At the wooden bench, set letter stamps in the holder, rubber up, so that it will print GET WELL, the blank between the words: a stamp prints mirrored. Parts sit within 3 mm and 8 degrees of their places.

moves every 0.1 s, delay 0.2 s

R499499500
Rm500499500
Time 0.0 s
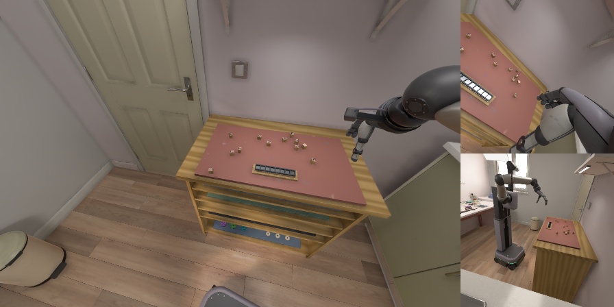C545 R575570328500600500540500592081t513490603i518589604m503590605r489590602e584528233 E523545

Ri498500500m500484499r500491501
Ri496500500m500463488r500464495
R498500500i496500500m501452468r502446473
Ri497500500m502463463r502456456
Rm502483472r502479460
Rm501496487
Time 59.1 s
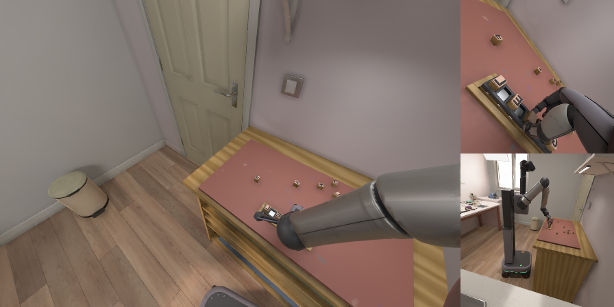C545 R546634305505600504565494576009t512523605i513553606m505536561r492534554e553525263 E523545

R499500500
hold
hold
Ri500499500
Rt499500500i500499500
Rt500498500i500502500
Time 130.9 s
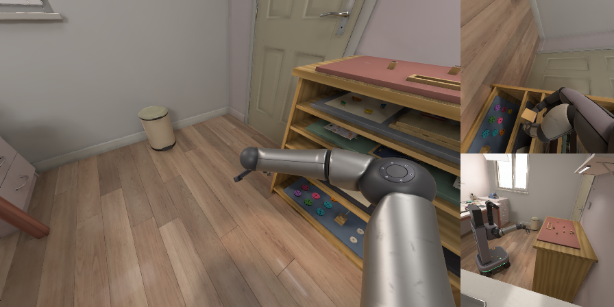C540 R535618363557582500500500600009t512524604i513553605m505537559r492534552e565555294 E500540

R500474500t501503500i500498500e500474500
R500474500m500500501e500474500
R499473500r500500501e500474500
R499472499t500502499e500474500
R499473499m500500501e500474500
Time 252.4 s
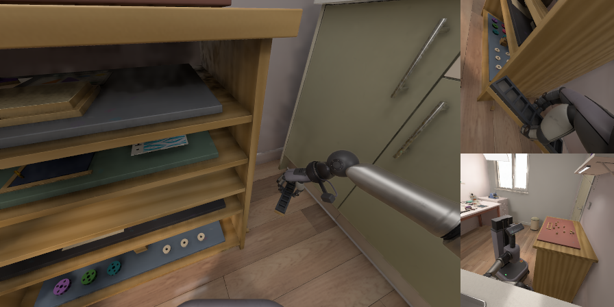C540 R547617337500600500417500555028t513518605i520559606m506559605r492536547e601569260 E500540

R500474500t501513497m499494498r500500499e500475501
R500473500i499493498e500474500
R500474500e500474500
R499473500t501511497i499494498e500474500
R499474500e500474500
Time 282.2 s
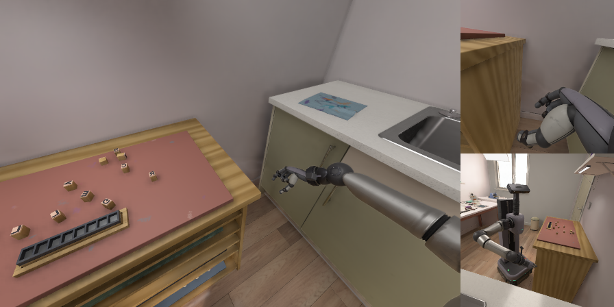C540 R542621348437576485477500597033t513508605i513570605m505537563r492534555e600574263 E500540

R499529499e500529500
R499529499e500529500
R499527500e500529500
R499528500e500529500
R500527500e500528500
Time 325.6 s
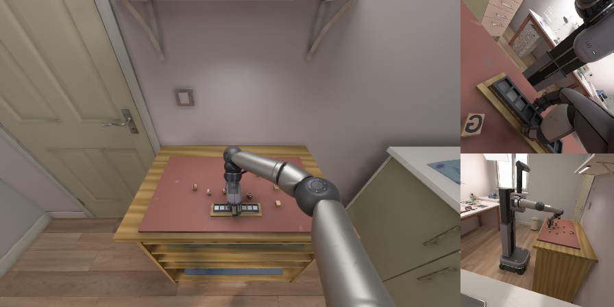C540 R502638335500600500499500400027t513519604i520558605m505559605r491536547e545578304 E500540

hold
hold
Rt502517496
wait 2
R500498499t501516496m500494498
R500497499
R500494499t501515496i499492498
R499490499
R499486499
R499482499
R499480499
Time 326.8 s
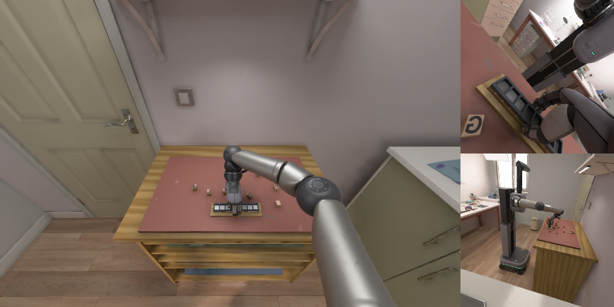C540 R502637335500600500499500400027t512519604i520559605m505559605r491536547e545577304 E500540

R499481499499500500500t502516496i499491498
R499483499
R499487499
R499492499
hold
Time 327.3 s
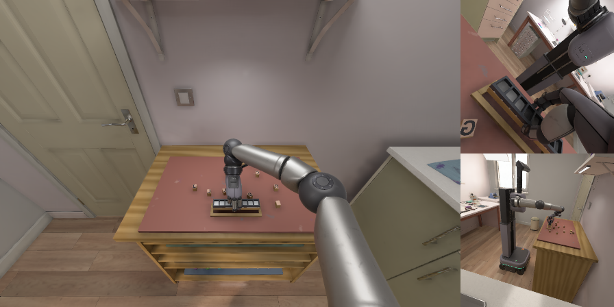C540 R502630335500600500499500400027t513519604i520559605m505559605r491536547e546573304 E500540

hold
hold
R499495499500503500500
R499491498500506499500
R500490499501510499500
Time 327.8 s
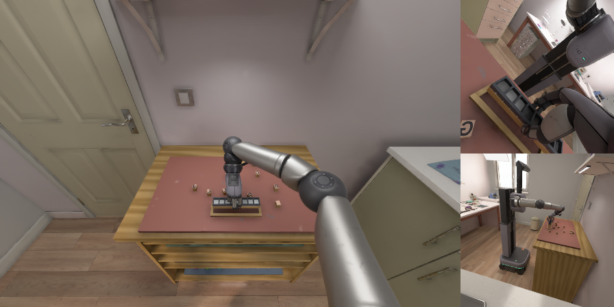C540 R502628335500600499499499400027t513519604i520559605m505559605r491536547e546573304 E500540

R500491499501513500500
R499494499500516500500
R499496499500519500500
R499498499500522500500
R500499499500525500500
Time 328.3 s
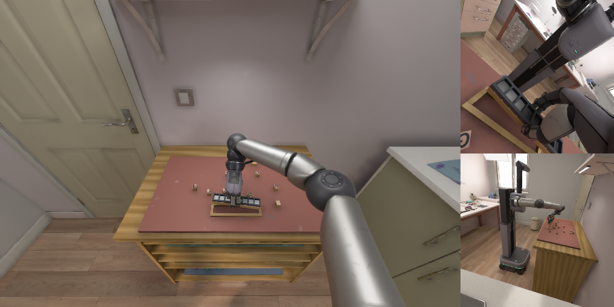C540 R502625335500600500482500402027t513519604i520559605m505559605r491536547e549571303 E500540

R500499499500528500500
R500499499500530500500
R499498499500531500500e527500491
R499499499500533500500
R499499499500534500500
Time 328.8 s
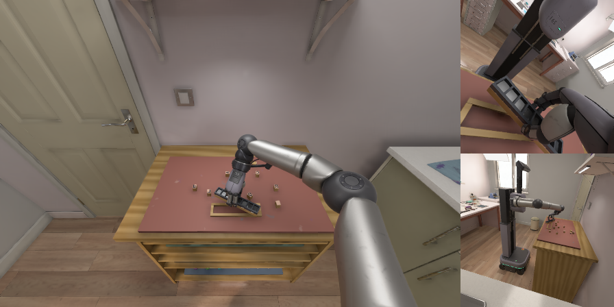C540 R502625335501600500446500416027t513519604i520559605m505559605r491536547e557570301 E500540

R500499499500536500500
R500498499500537500500
R499498499500538500500
R499499499500538500500
R499499499500539500500
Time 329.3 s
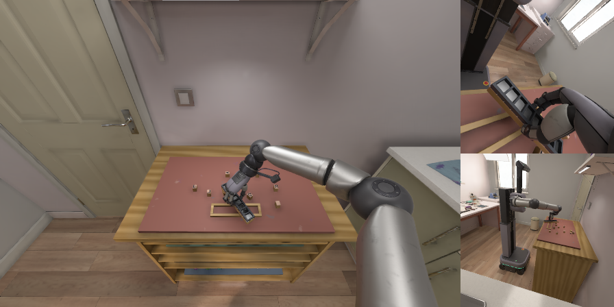C540 R502626335501600500412500453027t513519604i520559605m505559605r491536547e569569296 E500540

R499499498500540501500e521487482
R499498499500540501500
R499498499500540501500
R499498499500539500500
R498499499500539500500e495461488
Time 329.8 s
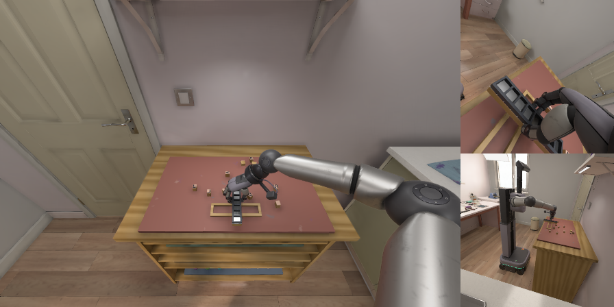C540 R502625335500600499400500509027t513519604i520559605m505559605r491536547e578563289 E500540

R498499499500538500500
R498499499500536501500
R498498499500533501500
R500498499500529500500e437438488
R500498499500524500500
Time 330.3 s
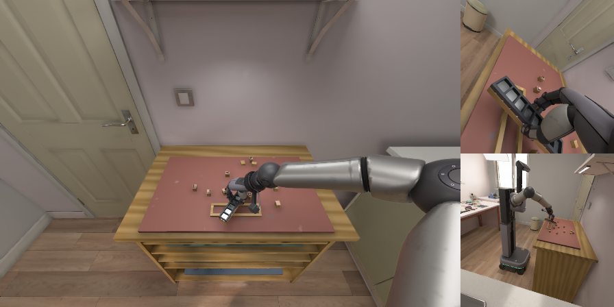C540 R502626335500600500420500560027t513519604i520559605m505559605r491536547e573546284 E500540

R501498499499520500500
R500499499499518501500
R500499500500520501500
R499499500501524500500
R499498500501527500500
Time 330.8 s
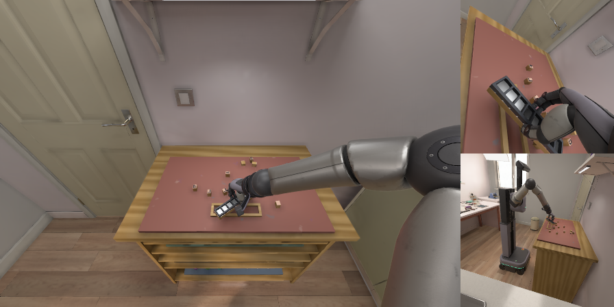C540 R503626335500600499443501582027t513519604i520559605m505559605r491536547e559531282 E500540

R498498500501527500500
R499500500500526500500
R499503500500524500500
R499506499500521500500
R499508499500518500500
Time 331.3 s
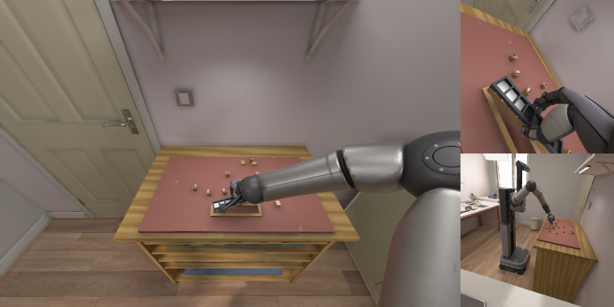C540 R503626336500600500477500597027t513519604i520559605m505559605r491536547e561535284 E500540

R499509499500514500500
R499508499500510500500
R499506499501506500500
hold
hold
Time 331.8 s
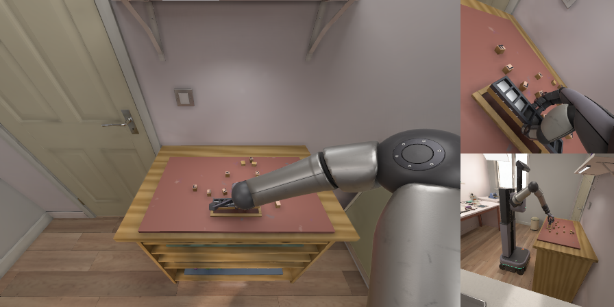C540 R502629335500600500500500600027t513519604i520559605m505559605r491536547e556536287 E500540

R499499500500501500500
hold
hold
hold
R499504499500500498500
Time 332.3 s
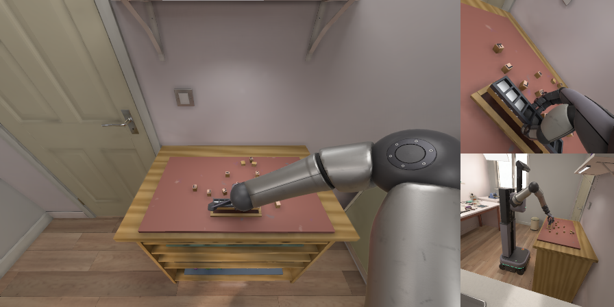C540 R502630335499600500502500600027t513519604i520559605m505559605r491536547e555537288 E500540

R499508499500500496500
R498511499500500495500
R498510499500500495500
R498507500
R499504500
R499502500500500499500
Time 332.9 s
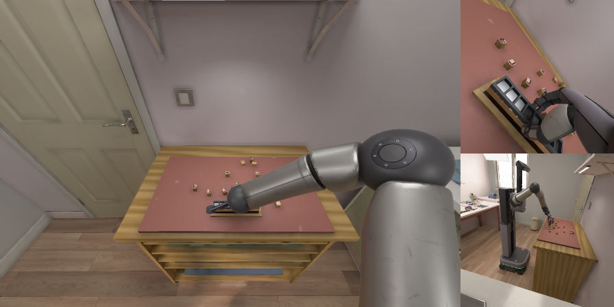C540 R502633335504600500502500600027t513519604i520559605m505559605r491536547e552538290 E500540

hold
hold
hold
R499501499
R499502499
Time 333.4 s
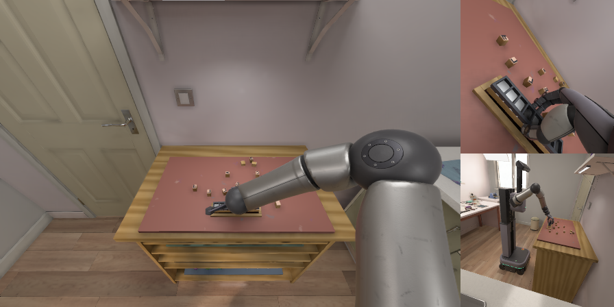C540 R502635336506600500502500600027t513519604i520559605m505559605r491536547e550539291 E500540

R499503499
R500503499
hold
hold
hold
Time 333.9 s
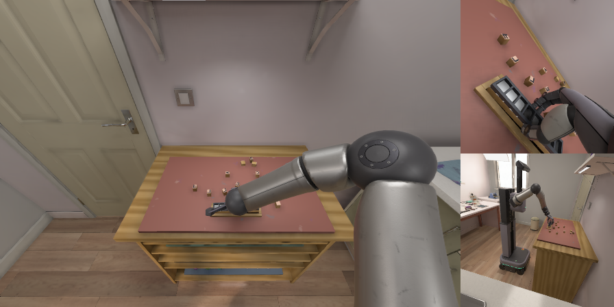C540 R502636336506600500502500600027t513519604i520559605m505559605r491536547e550539292 E500540

R499500500500500502500
R500502500500500505500
R500502500500500505500
R501502500500500504500
R500502500
R499501499
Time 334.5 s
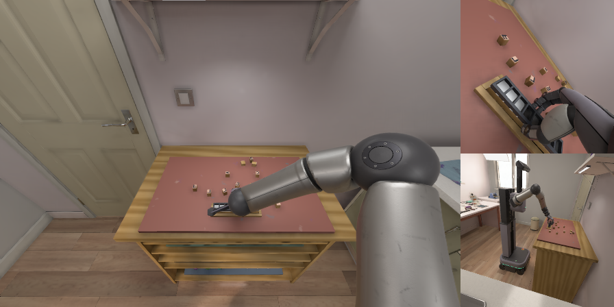C540 R502637336501600500502500600027t513519604i520559605m505559605r491536547e552540292 E500540

R499500499
Rt503515497i498490498m500495499
hold
hold
R500501499
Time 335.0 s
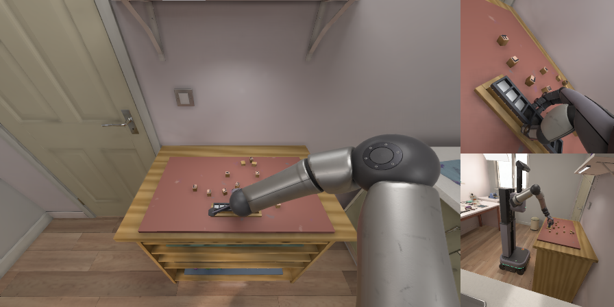C540 R502637336500600500502500600027t513519604i520559606m505559605r491536547e553541292 E500540

R500503499t502512497i499492498m500496499
R500503499t501511498i499493498m500497499
R500503500t501509498
Ri499494498
hold
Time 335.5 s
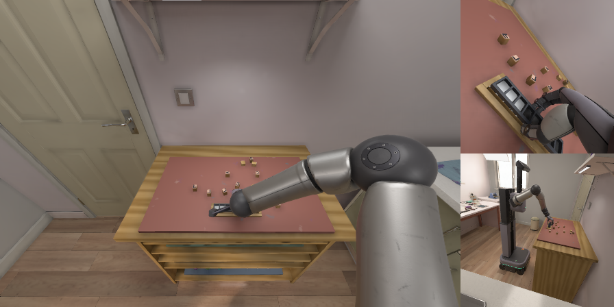C540 R502638336500600500502500600028t513519605i519559606m506559605r491536547e553542292 E500540

Rt501512497i500493498
Rt502516496i499491498m500495499
R499499499t502518495i499490497m500494498
Rt502518495m500493498
hold
hold
Rt502518495i499489498m499493498
R498499500
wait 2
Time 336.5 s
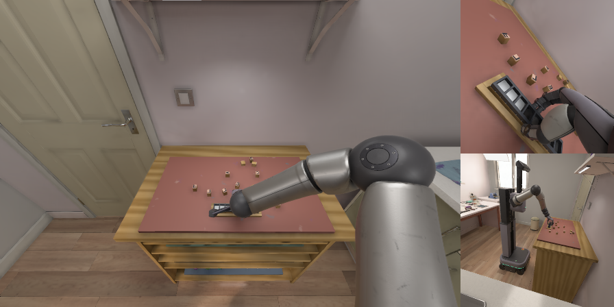C540 R502639336500600500502500600027t513520604i520559605m506559605r491536547e553542293 E500540

Rt501516496i499490497
Rt501515496m500494498
Ri499491498
Rt501507498i500496499m500497499
Rt500501500i500500501m499500500
Rt500499500i500502500m500502500
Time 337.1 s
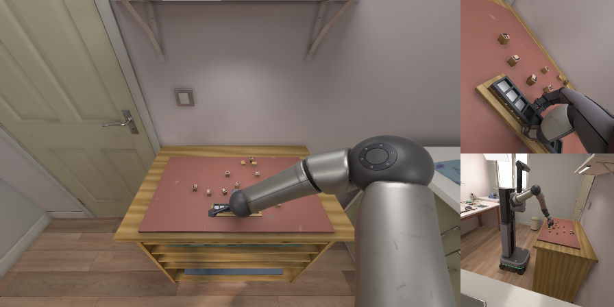C540 R502639336500600500502500600028t513519604i520559605m505559605r491536547e552542293 E500540

Rt500498500i500503500m500503500
Rt500497500i500504500m500504500
Rt500492500i500508500m500507500r500499502
R500494499t500490500i500510500m500509500r500498505
R500485499t500492500r501498506
R499472499r501499505
R499461499m500502500r500500504
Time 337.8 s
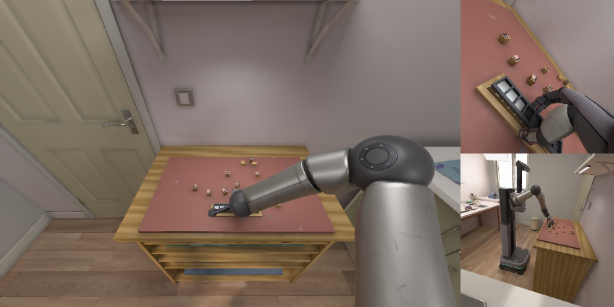C540 R502638336500600500502500600044t512511604i520568606m505567605r491535549e552542292 E500540

R499457499r500500503
R499460499
R499470499
hold
R499493500
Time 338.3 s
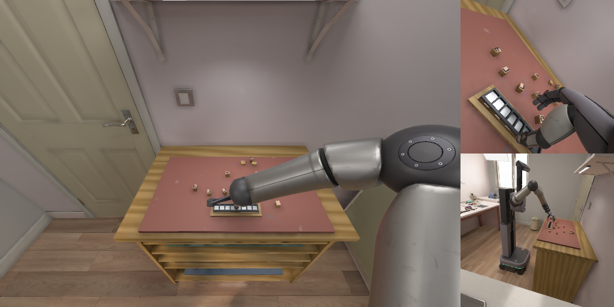C540 R502624336500600500502500600052t512507604i520572606m505572605r492534555e555533285 E500540

hold
hold
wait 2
Rt500498500i499503500m500496499
Rt500493500i497508500m499484491
Rt500487500i494514499m499468474
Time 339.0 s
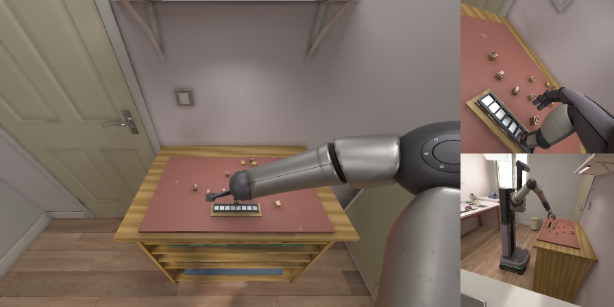C540 R502620336500600500502500600052t512507604i520572606m505572605r492534555e555531283 E500540

Rt500485499i494514498m500470462
Rm501482467
Rm501495482
Rm501499493
Rm500500498
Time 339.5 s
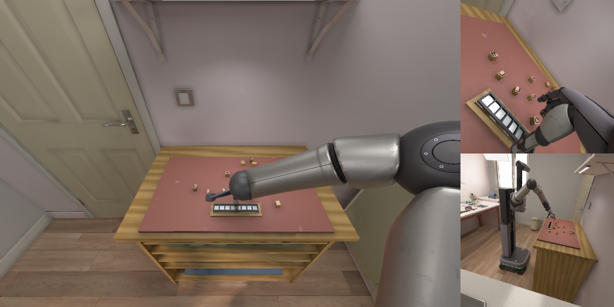C540 R502620336500600500502500600059t512491604i514588604m505537569r492534555e555531283 E500540

B500499501
B501497508
B502492520
B503486535
B505480548
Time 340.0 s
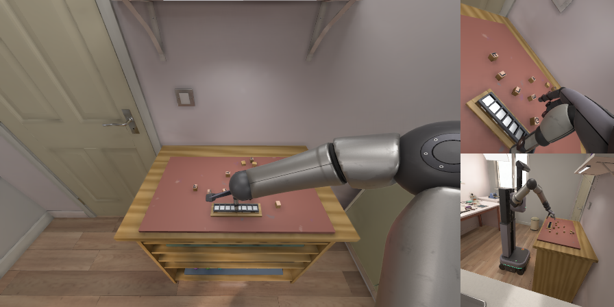C540 R502620336500600500502500600060t512490603i513589604m505536563r492534555e556531283 E500540

B506476559
B507473566
B508472570
B508471571
B508472570
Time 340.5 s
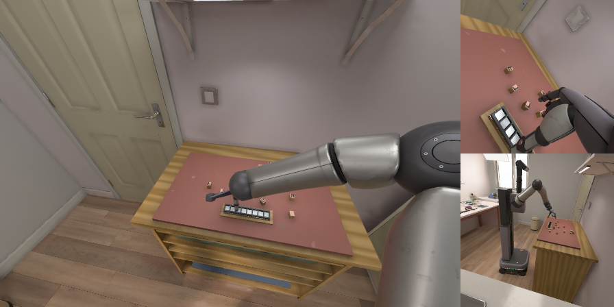C540 R502620336500600500502500600060t512490603i513589604m505536563r492534555e555531283 E500540

B507474565
B506478556
B505482545
B504487532
B502493518
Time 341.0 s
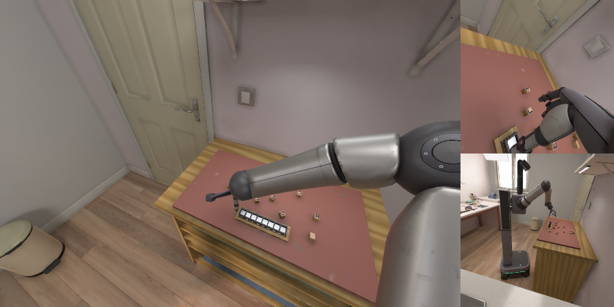C540 R502620336500600500502500600060t512490603i513589604m505536563r492534555e555531283 E500540

hold
hold
hold
hold
hold
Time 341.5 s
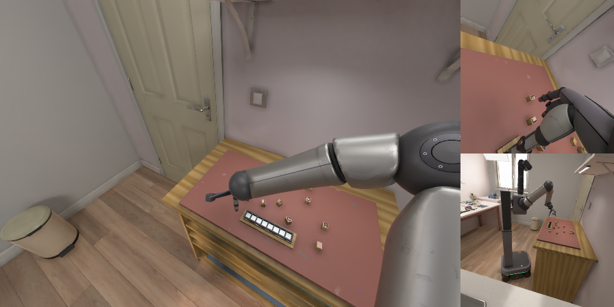C540 R502620336500600500502500600060t512490603i513589604m505536563r492534555e555531283 E500540

hold
hold
R507499501500502501500t500502501i499493502
R516499504500504503500t500511501i499484501
R530500507500507506500
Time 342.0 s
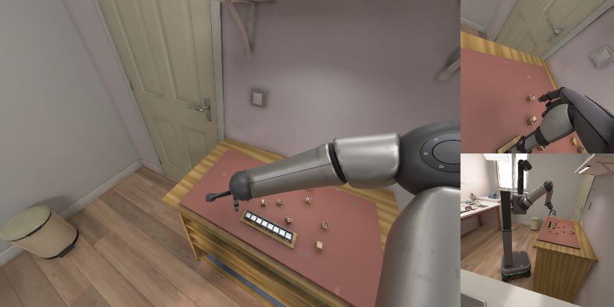C540 R502620336500600500502500600060t512490603i513589604m505536563r492534555e555531283 E500540

R541500510501509509500t500511501i500489500
R552499513502512511500
R560499514502514512500t500504499i500497500
R567500516503515513500t500503498e555522472
R572500517503516514500t500503499i501500500
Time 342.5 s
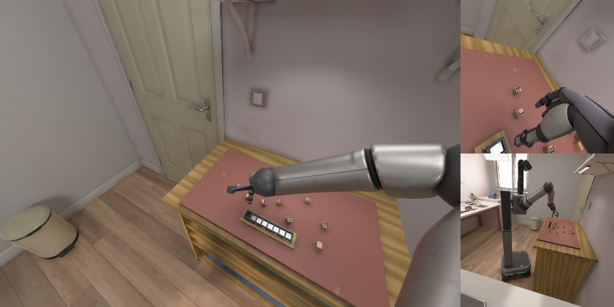C540 R517620340489599502514500599038t512504606i512571605m505536563r492534555e567533279 E500540

R576501518504517515500t501503500i501492500m500500499
R578500518505518515500t500502500i500499500m500500499
R577502517506518515500t500506500i500494500
R575504517507518514500t500502500i500504500m500500501
R571510516507517513500i500503500m500500501
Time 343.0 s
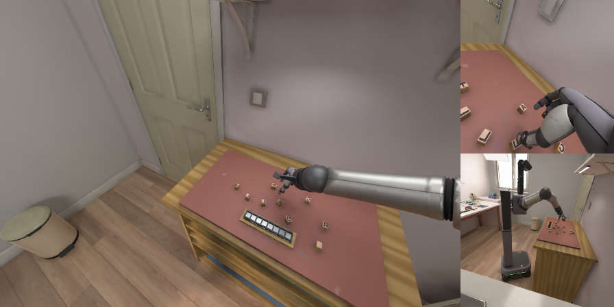C540 R548620348469594512537500593032t513507605i513566605m505537562r492534555e588544266 E500540

R567518515507516511500
R559525514507514510500
R551529512506512508500
R540527509505510506500
R529521506504507504500
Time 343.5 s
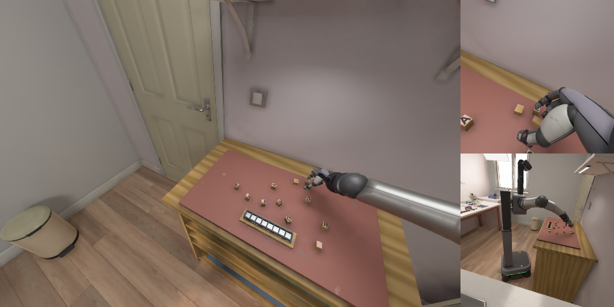C540 R576626355457586529558500582031t513509605i513569605m505536563r492534555e599557257 E500540

R517513503
R507506501502502501500
hold
R499499500500501500500
hold
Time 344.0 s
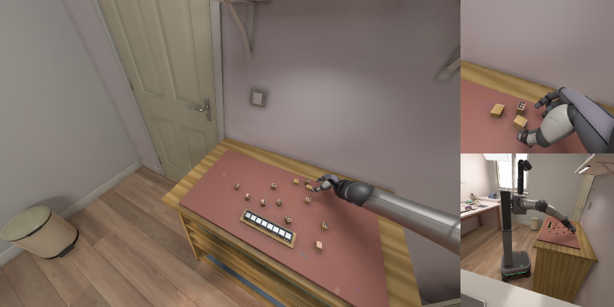C540 R586633357456582537564500577031t513509605i513569605m505537563r492534555e601564257 E500540

hold
hold
R497505501t500508500i500492500
R495512503t500512500i500488500
R493516504t500512500i500488500
R492517504t500511500i500489500
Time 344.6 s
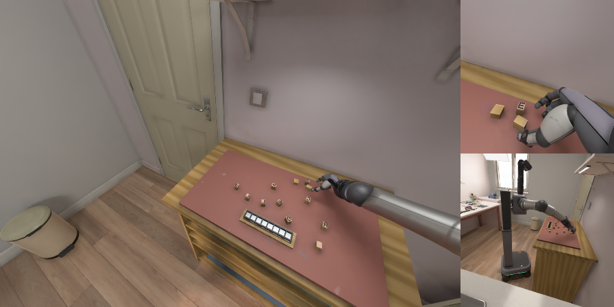C540 R586633358456582537564500577029t513510605i513568605m505537563r492534555e601565257 E500540

R493514504t500504500i500494500
R495510503t500504500i500495500
R497505501t500501499i500497499
R498502500t500507498i501492498m500500498r500500499
Rt500502499i500497499m500500499r500500501
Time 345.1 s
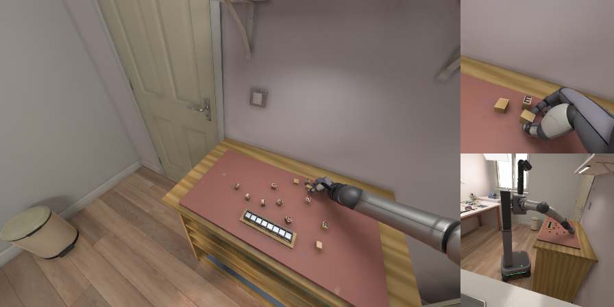C540 R583640359456582537564500577009t513524605i513553606m505537563r492534555e600568261 E500540

Rt500506499i501494499m500500498r500500499
Rt500507498i501494498m500500497r500500497
Rr500500497
Ri501494498m500500497
Rm500500497r500500498
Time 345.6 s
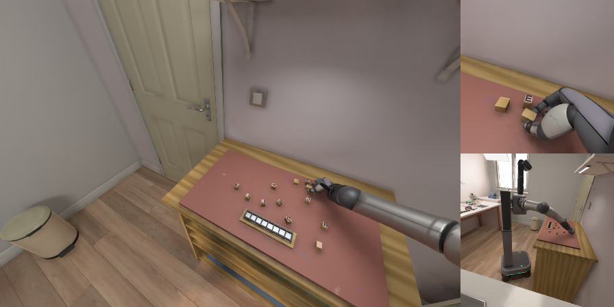C540 R583641359456582537564500577005t513526604i513550605m505537560r492534553e600569261 E500540

Rt501506499r500500498
Rm500500497r500500498
R499497500
R499492500r500501498
R499486500
R499480499
R497476498499500498500
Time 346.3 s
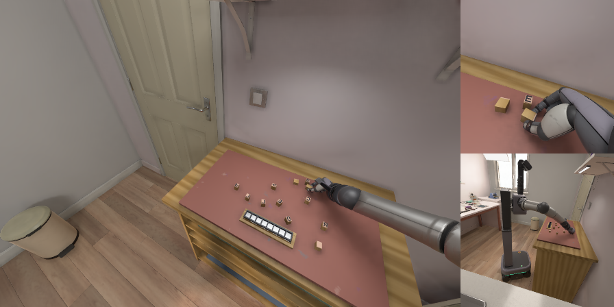C540 R583640359456582537564500577005t513526604i513550605m505537555r492534550e600568261 E500540

R495475495497500495500
R492477492493500491500
R489482487489500487500e491471503
R485488483485500483500e486467510
R482493479482500479500e481466516
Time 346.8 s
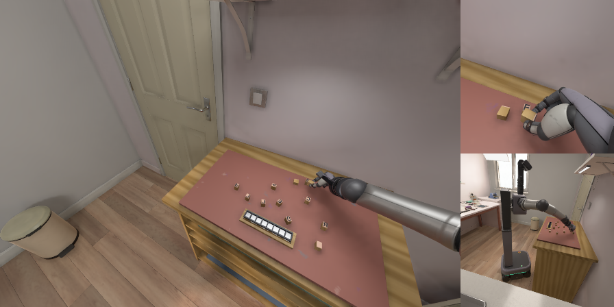C540 R582631358460585534564499577005t513526604i513550605m505537555r492535549e600563258 E500540

R480496476479500476500
R479497475478500473500
R478498474477500472500
R477499474477500472500
R477502474477500473500
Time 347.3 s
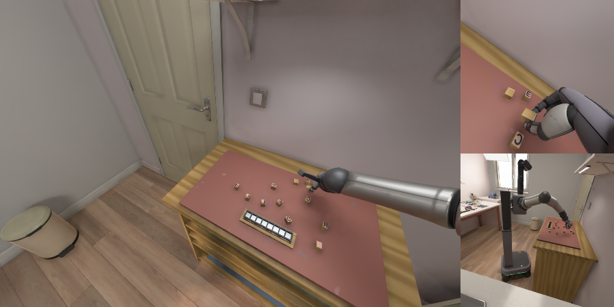C540 R576629349488599510564500577005t513526604i513550605m505537555r492535549e591549265 E500540

R478505474478501474500
R480509476479501476500e455494535
R482512479481500478500e459502533
R485514483485500482500
R488513487489500486500
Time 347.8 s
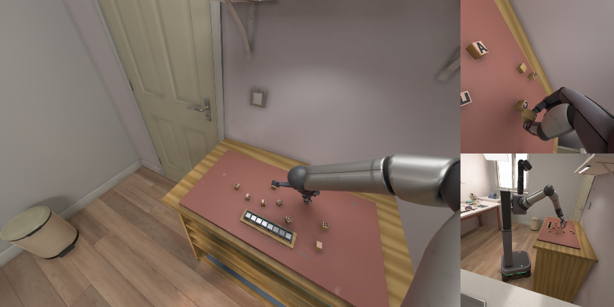C540 R569630337526594478565500576005t513526604i513550605m505537555r492535549e572539280 E500540

R492509491492500491500
R495505495
hold
hold
R499499499
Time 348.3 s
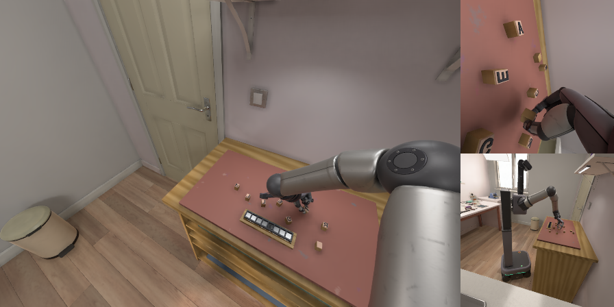C540 R565634332544582463565500576005t513526604i513550605m505537555r492535549e562541289 E500540

hold
R499499499
R499502499
R500506499
R500508499
R500508499
R499508499
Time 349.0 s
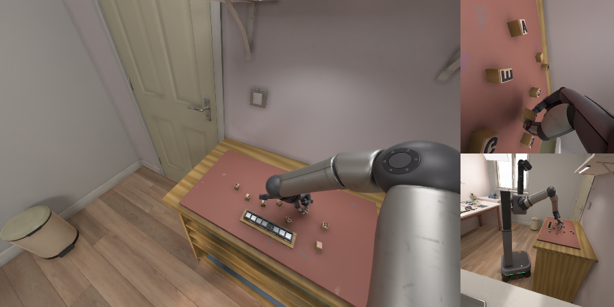C540 R565636331544582463565500576005t513526604i513550605m505537555r492535549e561542289 E500540

R499507499
R498505500
R497503501
R496502502
R496502502
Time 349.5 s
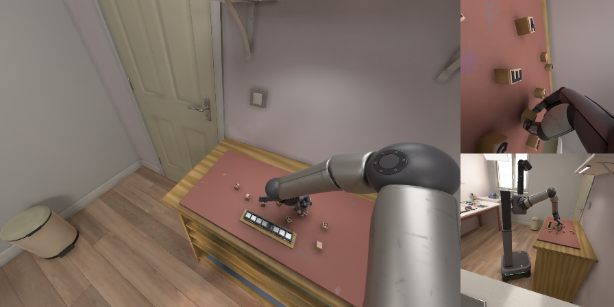C540 R565639331544582463565500576005t513526604i513550605m505537555r492535549e560544291 E500540

hold
hold
hold
R499500500
hold
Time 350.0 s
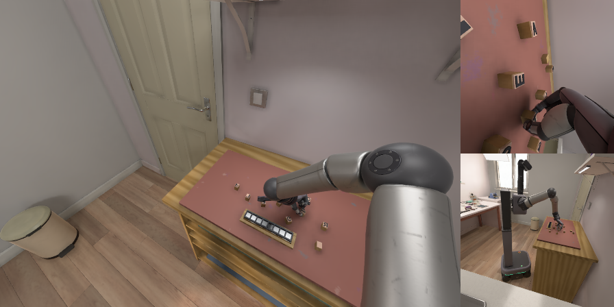C540 R564640332544582463565500576005t513526604i513550605m505537555r492535549e559545292 E500540

hold
R499500500501500500500t501503499i500497499
Rt501500500i501500500
Rt500499500i500502500
Rt500497500i500503500
Rt500496500i499504500
